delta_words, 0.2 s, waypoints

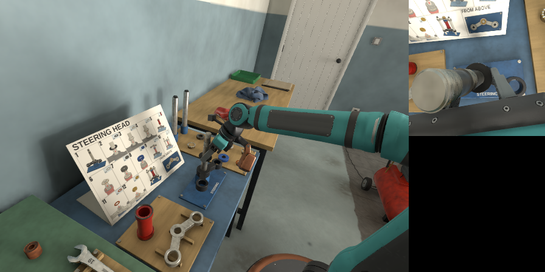R 60 496 662, -49 87 7, 32 10 94, 52. Camera 642, 6 52 85, 99 -11 0

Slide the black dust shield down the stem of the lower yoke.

R down 39 tipaway 0 close 9
